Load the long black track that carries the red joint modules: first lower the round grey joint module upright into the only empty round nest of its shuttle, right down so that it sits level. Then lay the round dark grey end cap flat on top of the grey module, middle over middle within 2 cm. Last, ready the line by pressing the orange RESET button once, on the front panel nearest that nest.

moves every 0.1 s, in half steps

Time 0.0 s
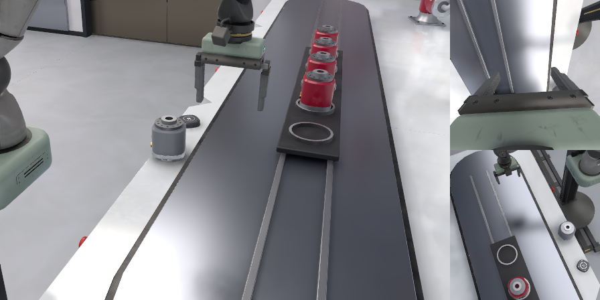C527 R510587470500600500402500520110e428508501

hold
R499502504500498500500
R496504507498496500500
R490510518496490501500
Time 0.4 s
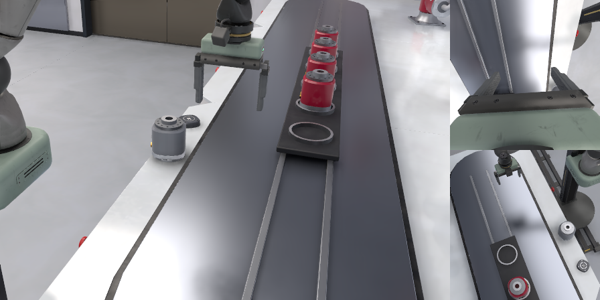C527 R510588471500600499402500518110e427508502

R483516531494484501500
R475524548492476500500
R466530562489468502500
R461536571485462501500
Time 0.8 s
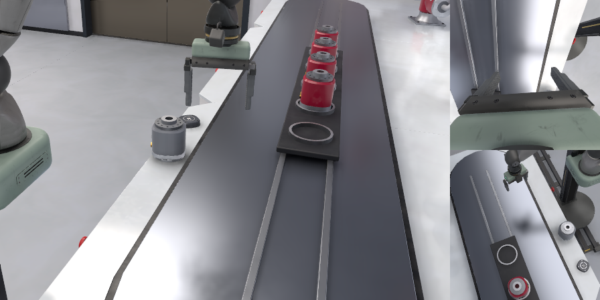C527 R503594483500600492400500497110e422505506

R458540577484460498500
R457542581486458497500
R457542582486456497500
R459542583484456496500
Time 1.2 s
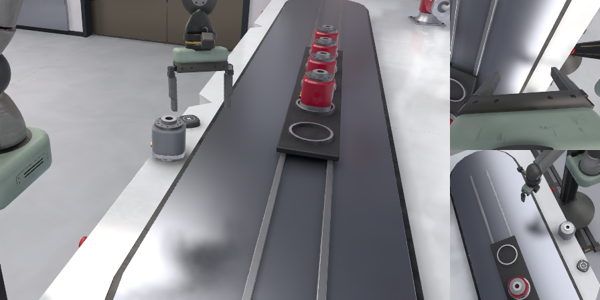C527 R494603500507598482406500465110e412501511

R459542583485458495500
R458542585487458493500
R460542585488458491500
R461542583488458489500
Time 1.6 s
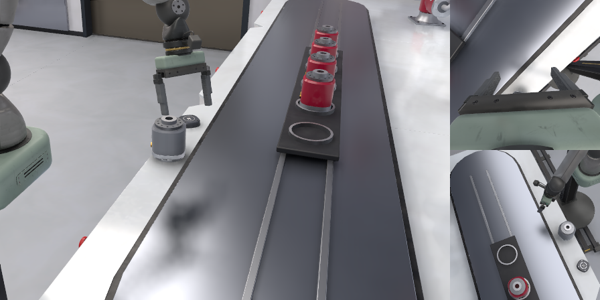C527 R486612517518595476420500440110e406500517

R460542585488458489500
R460540587490456490500
R462542588490456490500
R462540586492458488500
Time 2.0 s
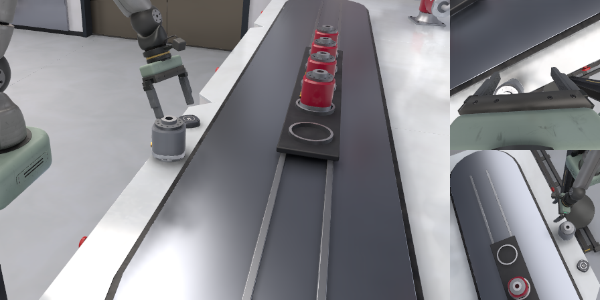C527 R477622538536590477448500415110e402500525

R460540587493458486500
R463538582495460487500
R467534575496464489500
R474528560498472491500
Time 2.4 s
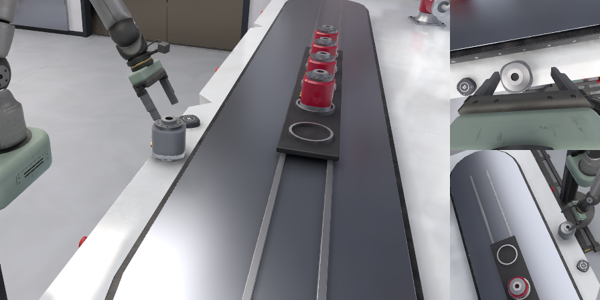C527 R469630555550586487474500403110e396504537

R480520545500480492500
R488512526499488494500
R495506513498494498500
R499502506500496500500
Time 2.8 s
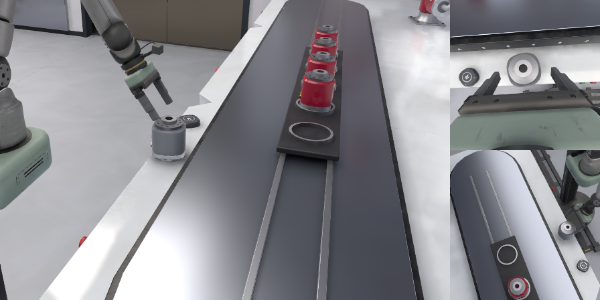C527 R466632561554584490482500402110e392506545

hold
hold
hold
R504504501
R506512501
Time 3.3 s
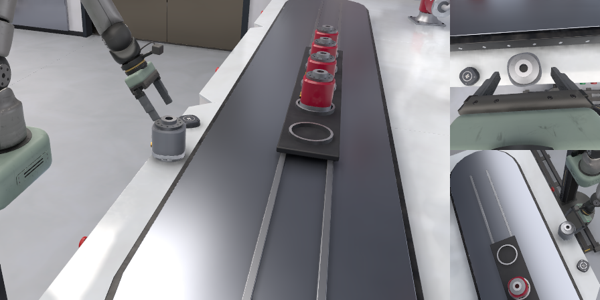C527 R466633561554584491483500401110e392507545

R510526500e497524542
R514538501e492538562
R518548502e486556581
R521556499e464582603
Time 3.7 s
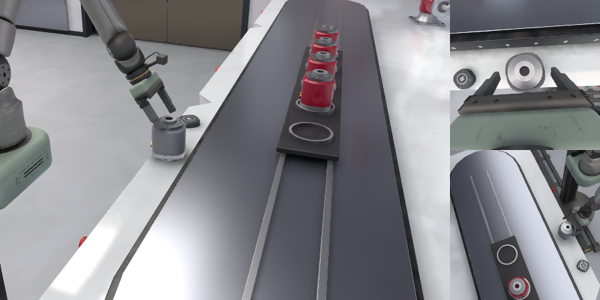C527 R470641561553584491483500401110e390515558

R519554496e443606614
R517546498e447606599
R513536499e467582566
R510526500
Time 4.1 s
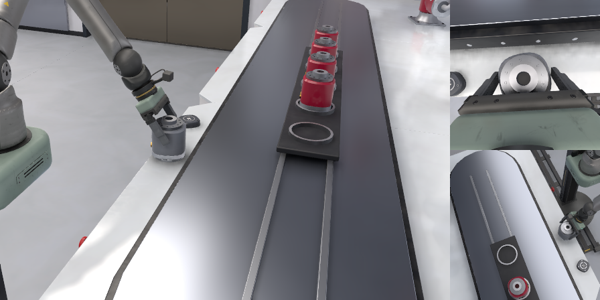C527 R473651560553584491483500401110e381536578

R506516499
R504508499
hold
R500502500
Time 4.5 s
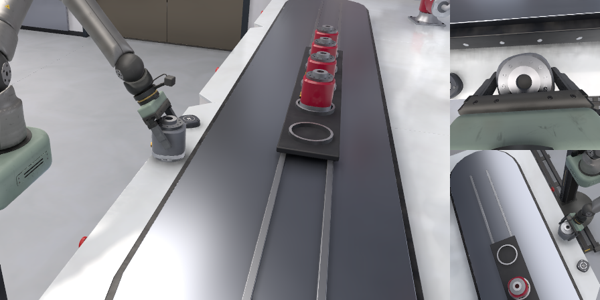C527 R474653560554584491483500401110e381540581

R500500500500500500460
R500500500500500500460
R500500500500500498460
R500500500500500500490
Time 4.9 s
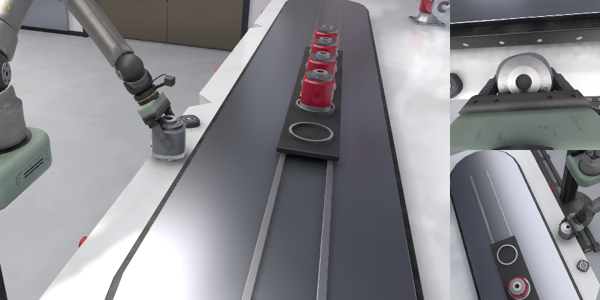C527 R474654560554584491483500401097e380541581

R500500500500500500490
R500500500500500500490
hold
hold
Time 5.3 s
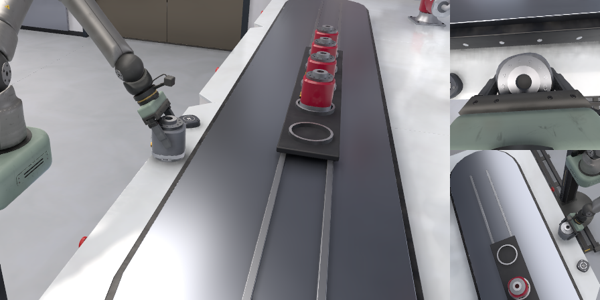C527 R474654560554584491483500401097e380540581

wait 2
R500494500
R500486500
R500468498
R499454496500502500500
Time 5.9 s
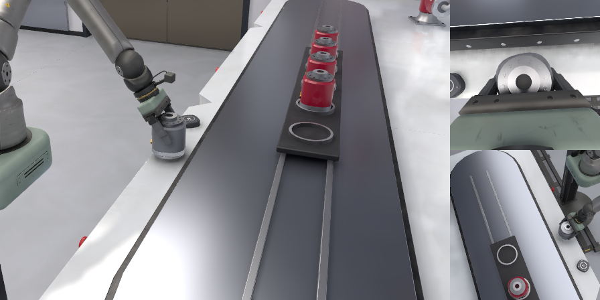C527 R474650560554584490483499401097e382536578

R497442497e577378384
R500438502502500498500e583382367
R500438500e559416384
R502434502e531438400
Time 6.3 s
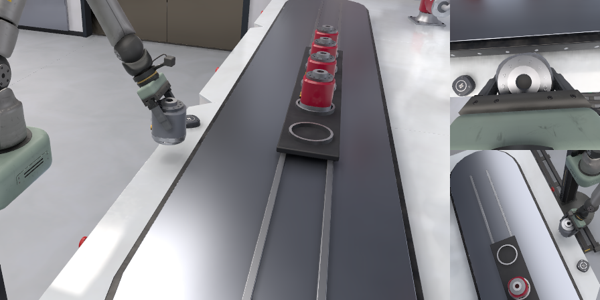C527 R474638560554584490482500402097e396514555

R502420502e516440395
R513408497e508448399
R532410495502498500500e504464417
R553424493e511482441
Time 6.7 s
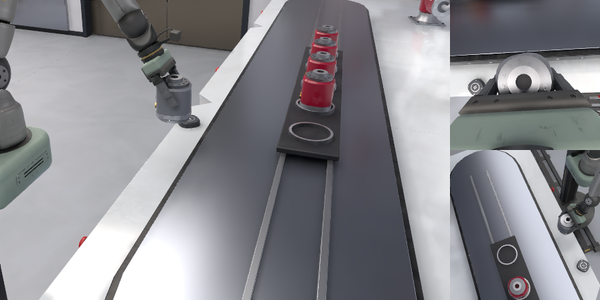C527 R479620559554584491483500401097e398503534

R572444490500496500500e526496465
R587464487e543508483
R596482485500496498500
R600490484500496498500
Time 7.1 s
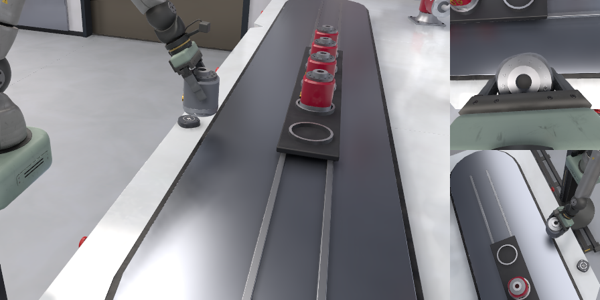C527 R499615556554584492486499401097e407504530

R600494484500496500500
R600494484502496500500
R600494484502496498500
R600494484500496498500
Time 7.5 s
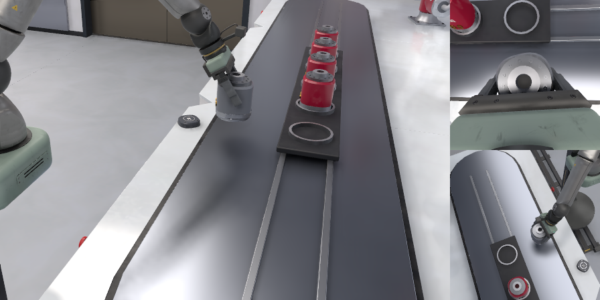C527 R522616552554584493488500401097e422510528

R600494486500496498500
R594494484500496498500
R583492486500496498500
R568492491
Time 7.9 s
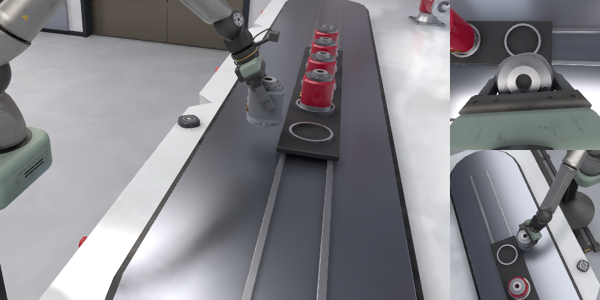C527 R542616548554584494491500400097e436519524

R550492495502498498500
R531492497
R516490500500498500500
R504492501
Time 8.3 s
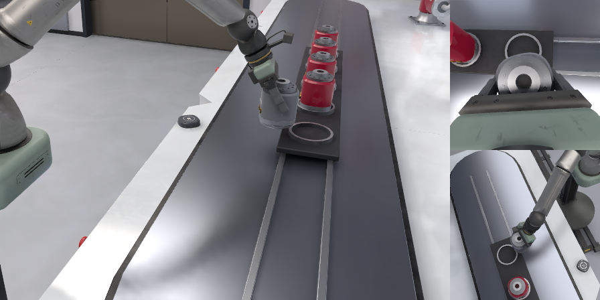C527 R548616547554584495492500400097e442524521

hold
hold
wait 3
R496490501
hold
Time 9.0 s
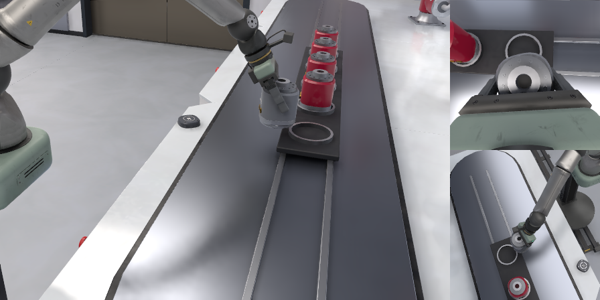C527 R548616548554584495492500400097e442524521

hold
hold
R504492499
R515492499
R533494497
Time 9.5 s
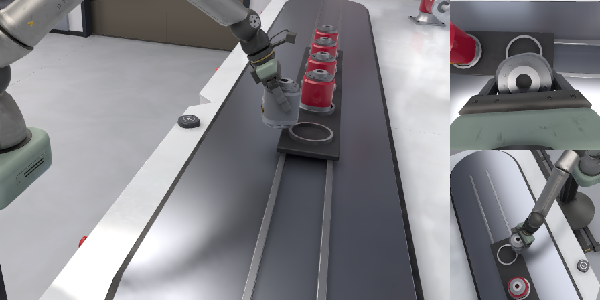C527 R551616548554584496492500400097e443525521

R552494495500500498500
R567496495
R573494496
R566496497
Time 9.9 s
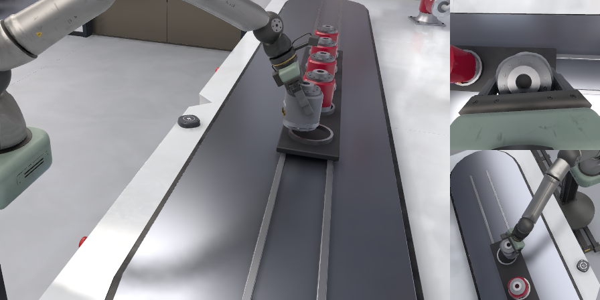C527 R566617547554584495492500400097e453535520

R552498497
R529506498500500500500
R512512501502500502500
R502514500
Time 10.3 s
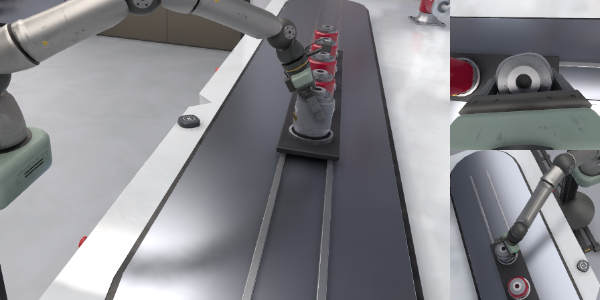C527 R572621546553585496492500400097e459545519

R500510500500500502500
R496504499
R494502501500500502500
R494504499
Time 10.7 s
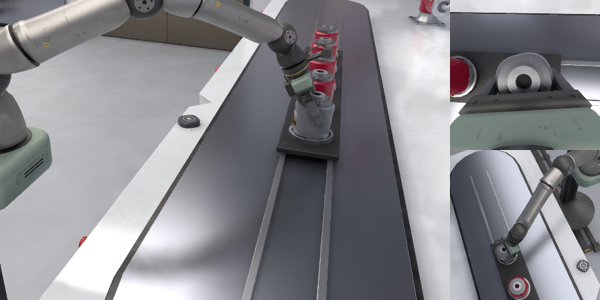C527 R572624546552585495492499400097e460547520

R498502500
R502500500
R508498500500500500500
R506500499501500496500
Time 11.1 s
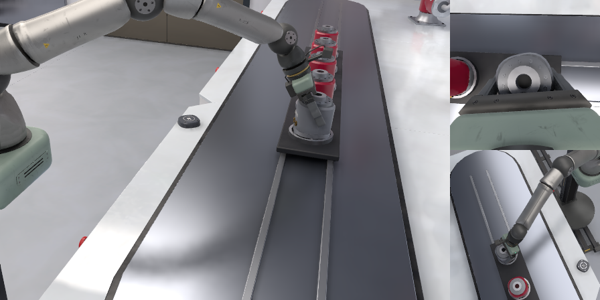C527 R572624546552585495492499400097e460548520

R502502500501500494500
R500504500
R498506500
hold
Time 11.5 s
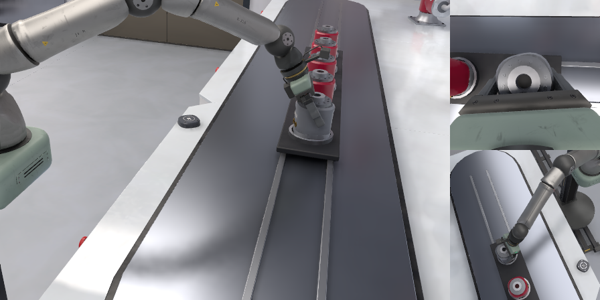C527 R572624546555583496492500400097e459546520

hold
R500510500500500500513
R500508500
R500504500
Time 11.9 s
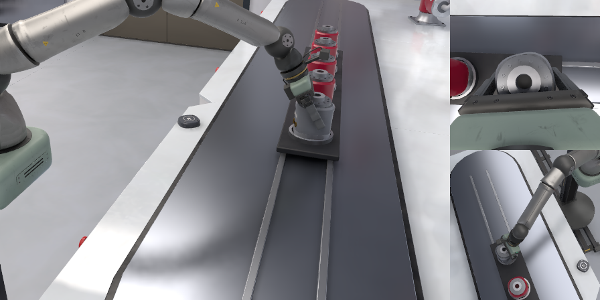C527 R572625546555583495492500400110e459547520

R498498500
R494498501
R487498501
R475494501
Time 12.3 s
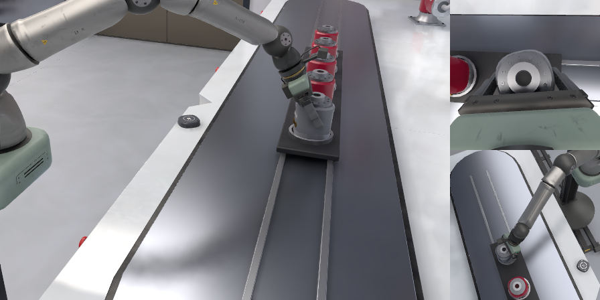C527 R570624546555583496492500400110e458545520

R463492502
R444490504
R427488506
R414486509
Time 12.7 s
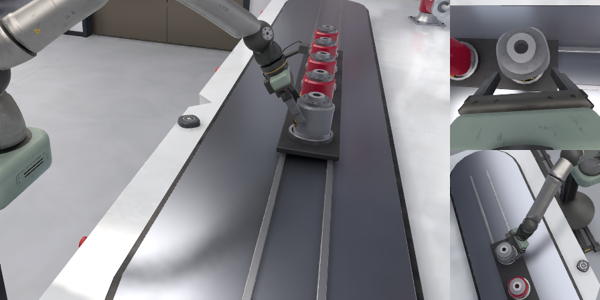C527 R557622547555583496492500400110e450533521

R407486514
R407490528
R412496544500502502500
R419504560
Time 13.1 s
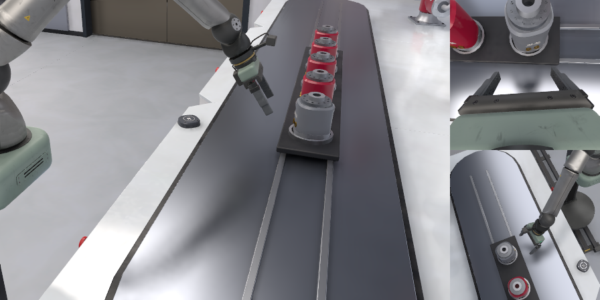C527 R537620555555583495491500400110e437521527

R427508570500502502496
R429512576500504500500
R431512579500504500500
R431512579
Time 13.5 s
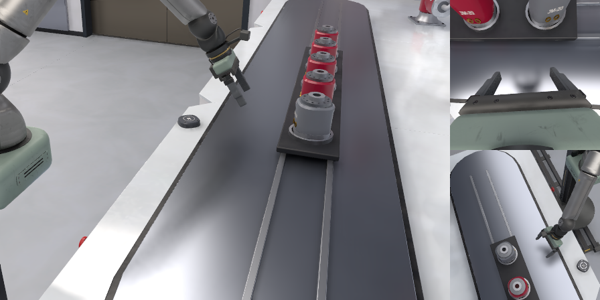C527 R521622572555583494489501401106e427519538

R431512577500504502496
R429512576
R429512578500502500500
R431510577500504500500
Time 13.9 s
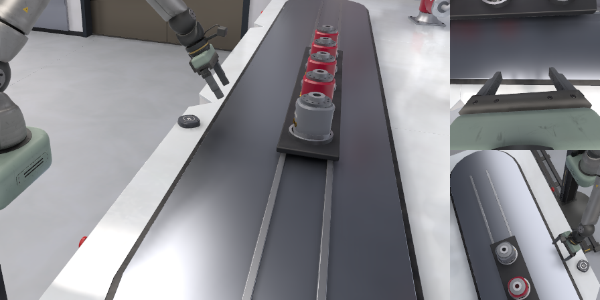C527 R506625589554584493487500401102e419519548

R431510577500504500497
R431512577500502500500
R431514577500502500500
R434522573500502500500
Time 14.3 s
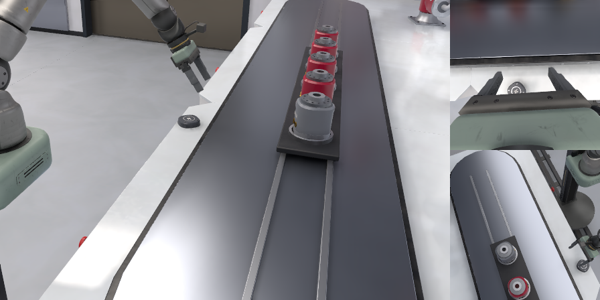C527 R491628606554584492485500401099e411522557

R438534568500502500500
R446550556500502500500
R455562543500502500497
R469564528
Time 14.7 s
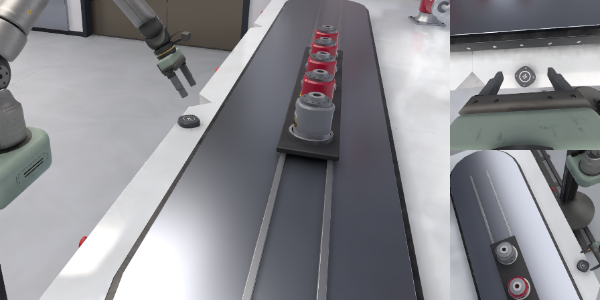C527 R479639617554583491483500401096e406529567

R480562516
R488550508
R493534505
R498518502
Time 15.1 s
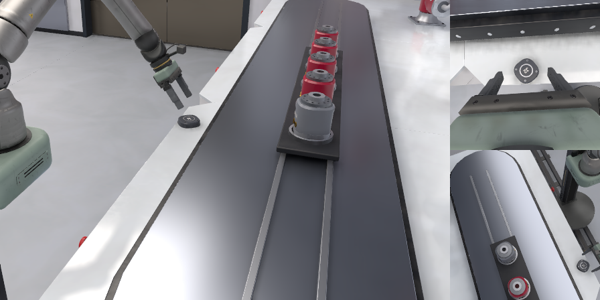C527 R477649619554584491483500401096e405536573

R500508500
hold
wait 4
R502502500
hold
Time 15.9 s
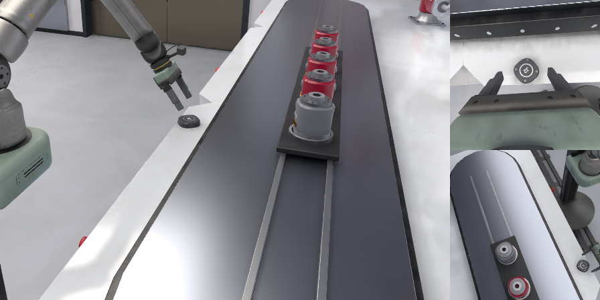C527 R477650619554584491483500401096e405537573

hold
hold
R502504498
R507512497
R513524497
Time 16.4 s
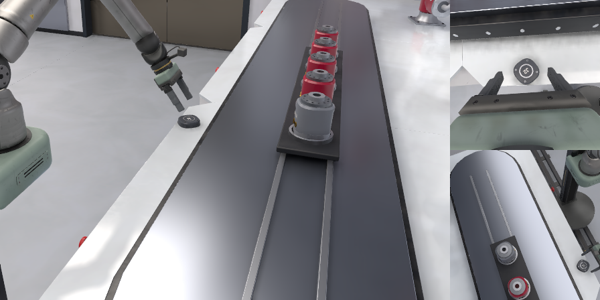C527 R478651618554584491483500401096e406538574

R517534496500500502500
R518542494
R515544495
R509540498
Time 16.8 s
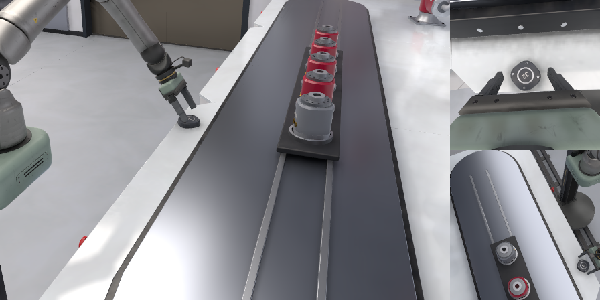C527 R481660617553584491483500401096e409544576

R504532499
R500518500
R498508500
R500504500
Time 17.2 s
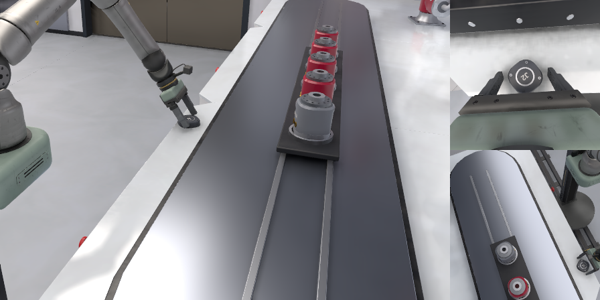C527 R482664617554584491483500401096e410547578

R500502500
hold
R500500500500502500460
R500500500500502500460
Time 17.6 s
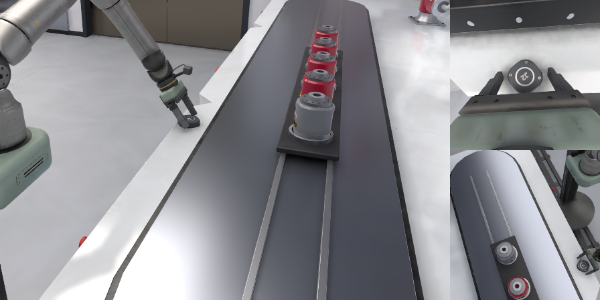C527 R482665617553584490482500402085e410548578

R500500500500500500460
R500500500500500500490
R500500500500500500490
R500500500500500500490
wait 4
R500494500
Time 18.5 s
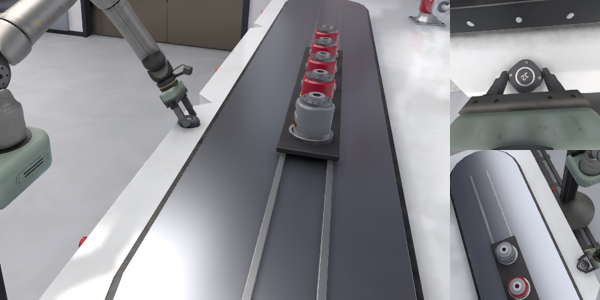C527 R482665617553584490482500402074e410548578

R500486500
R500472500
R500456500e490470488
R500436500
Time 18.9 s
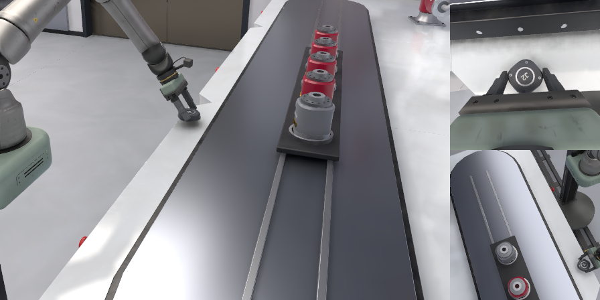C527 R482657617553584491482500402074e409544576

R498424500
R500414498
R503408497
R511408486
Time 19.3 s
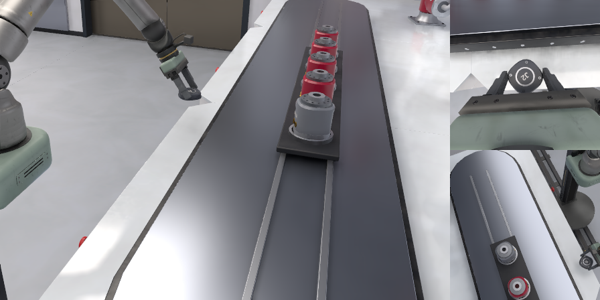C527 R482637616554584491482500402074e408532569

R520412476
R532422460
R541432446
R550448433
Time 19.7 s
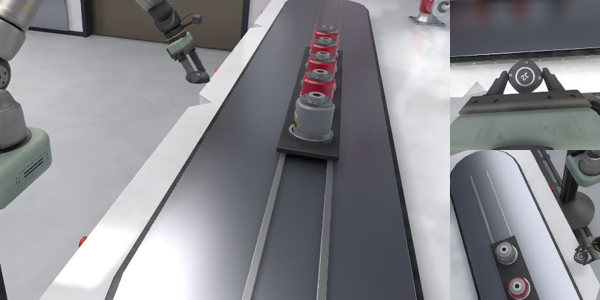C527 R490621606553584491482500402074e409521558

R556462426500498500500
R558470423
R559470421
R559472421
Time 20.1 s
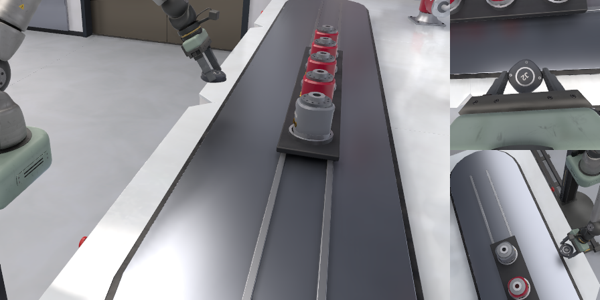C527 R503614589553584491483500401074e413515547

R559472421
R559472421
R556472423500498500500
R559474421
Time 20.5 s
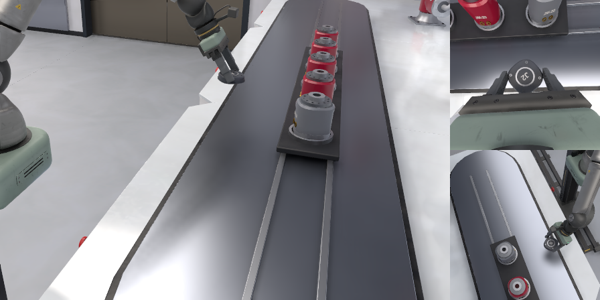C527 R516608572553584491484500401074e418512537

R561472421
R566474427
R572476434
R580482444
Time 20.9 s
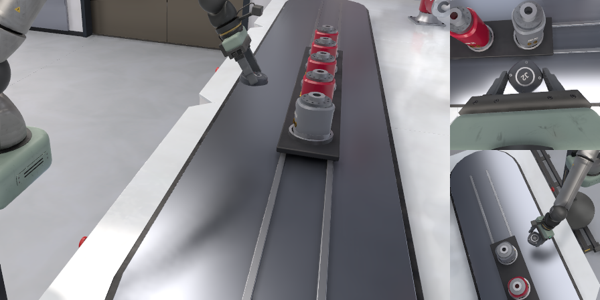C527 R531603556553584491484500401074e425512528

R584484455
R581488467
R575492478
R556496488
